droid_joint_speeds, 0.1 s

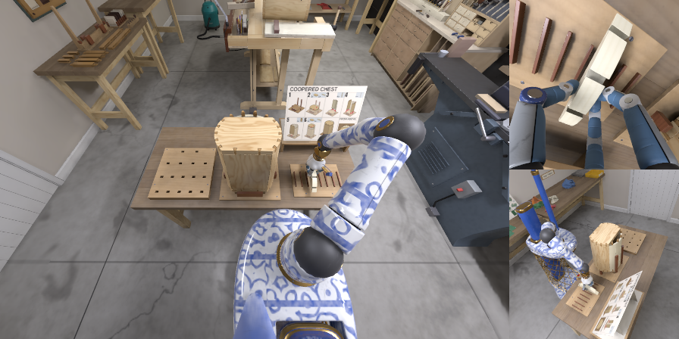R joints 42 59 29 102 -50 34 -71, 493 -158 51, 0 -1 -100, 1 100 -1, 13, tips 0 -31 146, 5 4 145, -5 4 145. Torso joints 580. Base. Head 0 58. Camera 9 151 860, 53 0 -85, 0 -100 0

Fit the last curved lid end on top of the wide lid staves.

[0.32, -0.23, 0.33, 0.13, 0.25, 0.21, -0.29, 0.84, 0.000, 0.000, 0.000, 0.000, 0.000, 0.000, 0.000, 0.000, 0.000, 0.001, 0.000, 0.000, 0.00, 0.00, 0.00]
